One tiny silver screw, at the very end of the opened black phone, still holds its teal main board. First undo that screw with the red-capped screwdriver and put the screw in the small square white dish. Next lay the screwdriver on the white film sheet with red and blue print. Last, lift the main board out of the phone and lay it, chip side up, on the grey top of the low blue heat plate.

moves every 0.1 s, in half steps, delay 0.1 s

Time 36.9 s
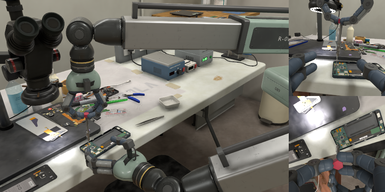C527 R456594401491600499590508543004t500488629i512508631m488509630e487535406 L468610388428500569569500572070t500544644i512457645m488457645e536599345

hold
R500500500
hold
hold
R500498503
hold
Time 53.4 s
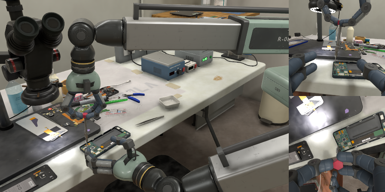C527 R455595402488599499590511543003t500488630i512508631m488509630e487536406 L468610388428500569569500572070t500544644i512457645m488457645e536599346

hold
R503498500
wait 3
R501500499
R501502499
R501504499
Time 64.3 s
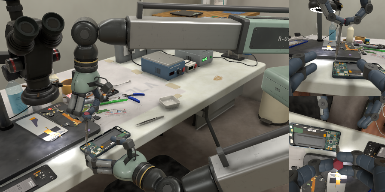C527 R458594401489599499451493413003t500488629i512508631m488509630e489535406 L468610388428500569569500572070t500544644i512457645m488457645e536599346

hold
hold
R503486500 L506496500t500494495i500512486m500512486
R503472503 L513494498t500490489
R505458518500490500500 L524490495t500488486i500511487m500511487
R508454542503478500500 L534488493499500501500t500491490i500509495m500509495
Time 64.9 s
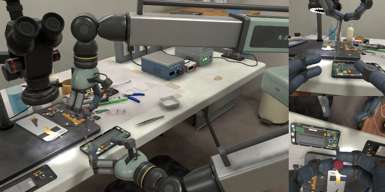C527 R458591402488599499451493413003t500488629i512508631m488509630e490533406 L470609388428500569569500572051t500536637i512469633m488469633e536599345

R517462580506458497500 L540488501487502502500i500510499m500509499
R524478613507440495500 L542492516473502503500t500498498i500512500m500512500
R530488634508428494500 L542498540452504503500t500496500i500510500m500510500
R530490643507424495500t500507496i500494497 L541504559432508504500t500494500i500505500m500506500
R530490643507424495500t500508495i500493496m500492495 L539506567421512504500t500492500i500504500m500504500
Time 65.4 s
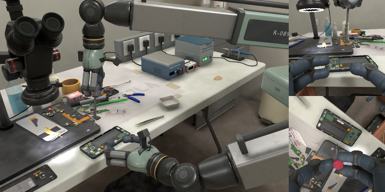C527 R462585423492600499488498401003t500488629i512508631m488509630e492527422 L478609391429513569570515570029t500528629i512482631m488482631e544593347

R530492643507424495500t500509495m500491495 L538506569420518506500t500495500i500501500m500501500
R530492640507422495500 L536506570421522504500t500499499i500503499m500503499
R530492640507422495500 L536508570422526503500t500497500i500501500m500501500
R530492640505422494500 L536508570422532500500t500495500
R528492639505424494500 L536508570423536498500t500498500i500501500m500501500
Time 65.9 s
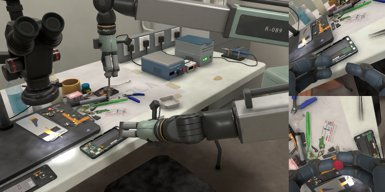C527 R469583455495600499545501411003t500488629i512508631m488509630e496526448 L487611407438550560577552537020t500521629i512485630m488485631e549576364

R527492629503430494500 L535510569425540497500t500496498i500503498m500503498
R524492613504438496500 L535510569429544495500t500498500i500499500m500499500
R520494583503454497500 L535510569432548492500i500499500m500499500
R513496555503468497500 L533510570436552488500i500498501
R506496527t500507496i500494497m500493496 L533510570438554485500
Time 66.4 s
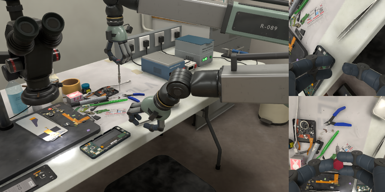C527 R474582480499600500581500441003t500488629i512508631m488509630e498525471 L495615423457581541582554479015t500517629i512485630m488485630e545563386

Rt500506497i500495497m500494496 L533510570441556482500
L535510572445558477500
L533510570449560476500
L530510565458556475500
L526508555465548476500
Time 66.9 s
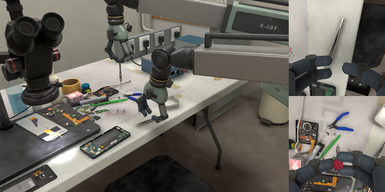C527 R475582482500600500583500445003t500488630i512508631m488509629e498524474 L503618438483598515566522428015t500517630i512485630m488485630e536557413

L519506541475536480500
L513502528485524487500
L508500512494512492500
L504500504
hold
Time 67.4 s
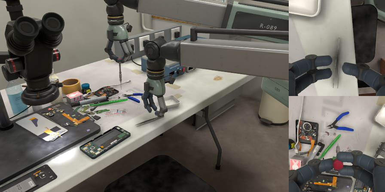C527 R474582482500600500583500445003t500488630i512508631m488509629e498524474 L507619445497600502550503413015t500517630i512485630m488485630e530557430

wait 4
L500498497
R501498496 L498498496
hold
hold
hold
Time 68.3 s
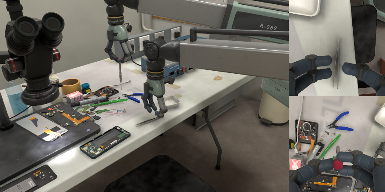C527 R475582482500600500583500445003t500488630i512508631m488509629e498525474 L507619445497600502550503413015t500517630i512485630m488485630e529557430

L501502499
R501496499 L499508499500500503500
L497518497502502504500
L496524496
L496524496503502503500
L497520497
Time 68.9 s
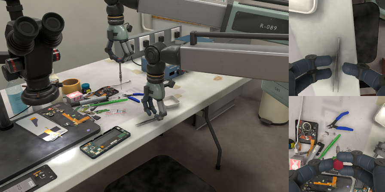C527 R475582482500600500583500445003t500488630i512508631m488509629e498524474 L506623445496600502549504413015t500517630i512485630m488485630e530559429

L499516499
L501514499
L501510499
hold
hold
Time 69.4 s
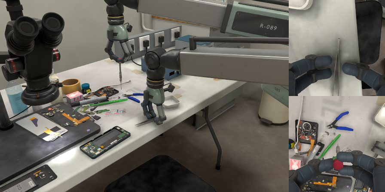C527 R475582482500600500583500445003t500488630i512508631m488509629e498524474 L506627445495600503549505413015t500517629i512485630m488485630e529563429

L500500500t500495500i500505500m500505500
Lt500498500i500501500m500501500
Lt500496499i500503499m500503499
Lt500496498i500504498m500503498
Lt500496498
Lm500503499
